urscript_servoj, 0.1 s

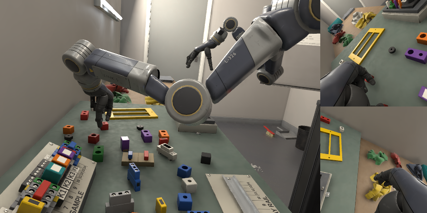R joints 93 52 -60 122 60 -95 7, 382 -371 1074, 0 0 -100, 100 0 0, 96, tips 15 -12 123, 21 106 124, 4 106 125, -13 107 122, -28 104 102. L joints 23 49 -30 56 59 -90 -74, 573 170 919, 0 -1 -100, -18 98 -1, 26, tips 15 -18 124, 15 -75 125, 6 -44 74, -10 -40 66, -21 -39 59. Torso joints 649. Base. Camera 183 762 1179, 31 -91 -28, -94 -34 8
servoj([1.6156, 0.9129, -1.0437, 2.1300, 1.0485, -1.6542, 0.1283]) # right
rq_move(0) # right
set_thumb([0.015, -0.012, 0.123]) # right
set_index([0.021, 0.106, 0.124]) # right
set_middle([0.004, 0.106, 0.125]) # right
set_ring([-0.013, 0.107, 0.122]) # right
set_little([-0.028, 0.104, 0.102]) # right
servoj([0.4052, 0.8472, -0.5272, 0.9790, 1.0284, -1.5738, -1.2989]) # left
rq_move(185) # left
set_thumb([0.015, -0.018, 0.124]) # left
set_index([0.015, -0.075, 0.125]) # left
set_middle([0.006, -0.044, 0.074]) # left
set_ring([-0.010, -0.040, 0.066]) # left
set_little([-0.021, -0.039, 0.059]) # left
set_torso([0.649])
set_base([0.000, 0.000, 0.0000])

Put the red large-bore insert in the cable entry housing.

servoj([1.6163, 0.9136, -1.0428, 2.1300, 1.0497, -1.6549, 0.1277]) # right
servoj([0.4233, 0.9182, -0.5251, 0.8414, 1.0518, -1.5741, -1.4081]) # left
set_little([-0.021, -0.040, 0.059]) # left
set_base([0.000, 0.000, 0.0001])
